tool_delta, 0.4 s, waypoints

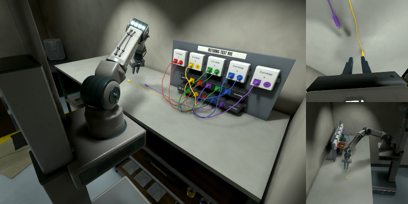R -138 444 1237, -22 91 35, -84 0 -54, 24. Base. Camera 551, 1 51 86, 100 -2 0

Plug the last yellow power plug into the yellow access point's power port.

R464530585494500487500 B500500500
